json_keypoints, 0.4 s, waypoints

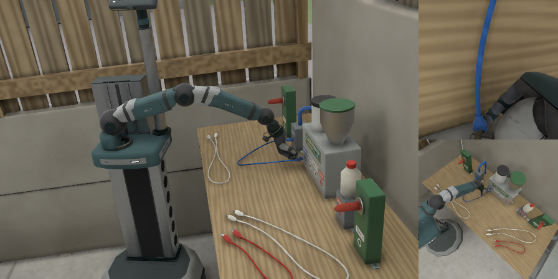R -13 785 875, 35 80 -49, -58 -22 -78, 2, tips 18 36 124, 16 60 125, 6 45 62. Base. Camera 1688 761 1780, -89 -19 -42, -16 98 -11
{"arm": {"points": [-54.9, 689.0, 932.9, -6.1, 787.4, 883.2, -19.0, 782.6, 866.0], "thumb": [17.6, 35.8, 123.5], "index": [15.9, 60.5, 124.6], "middle": [6.0, 45.3, 62.5]}, "base": [0.0, 0.0, 0.000]}

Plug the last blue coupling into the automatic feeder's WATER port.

{"arm": {"points": [-58.0, 691.4, 931.0, -10.2, 789.7, 880.6, -21.9, 785.4, 865.0], "thumb": [19.3, 65.5, 109.5], "index": [21.5, 30.5, 109.6], "middle": [6.4, 44.8, 62.8]}, "base": [0.0, 0.0, -0.001]}
